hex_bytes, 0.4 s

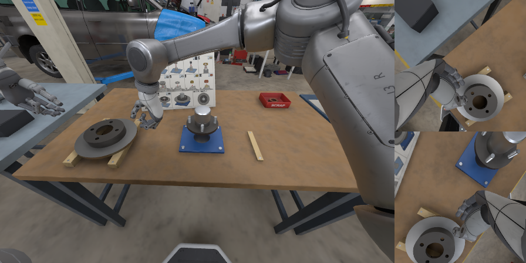R -215 297 393, -78 62 7, 62 78 -6, 27, tips 15 29 134, 25 73 135, 7 72 135, -11 44 72. L -493 249 403, 78 63 -3, 63 -77 -9, 27, tips 15 -29 134, 26 -72 135, 7 -73 135, -11 -44 71. Base. Camera 414, 0 67 74, 100 0 0

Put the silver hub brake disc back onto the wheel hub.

7F994A93680C80E806BBC8008008008008008008008008008008008007C245697E7B88916D2BB6800800800800800800800800800800800800800800800
